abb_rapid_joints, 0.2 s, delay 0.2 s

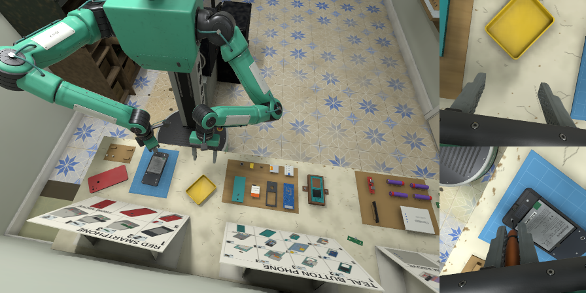R joints 104 11 -125 110 -87 56 -38, 454 -3 883, 0 -1 -100, 74 67 -1, 15. L joints 24 38 -29 130 -143 108 46, 490 237 919, 34 -1 -94, -2 -100 1, 71. Torso joints 658. Base. Camera 877 368 1751, -48 -8 -88, -14 99 -2
T_ROB_R: MoveAbsJ [103.9,10.5,-125.0,110.0,-86.6,55.7,-38.0], vmax, fine, tool0;
T_ROB_R: g_MoveTo 14.6;
T_ROB_L: MoveAbsJ [24.0,38.3,-29.4,129.8,-142.5,107.7,45.9], vmax, fine, tool0;
T_ROB_L: g_MoveTo 71.3;
Set_torso [658.1];
Set_base [0.0,0.0,0.0];

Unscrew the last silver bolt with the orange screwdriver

T_ROB_R: MoveAbsJ [102.2,10.6,-125.9,109.6,-88.6,54.7,-93.4], vmax, fine, tool0;
T_ROB_R: g_MoveTo 0.0;
T_ROB_L: MoveAbsJ [24.2,38.2,-29.4,129.6,-142.4,107.8,45.8], vmax, fine, tool0;
Set_torso [657.0];
Set_base [0.0,-0.1,0.0];
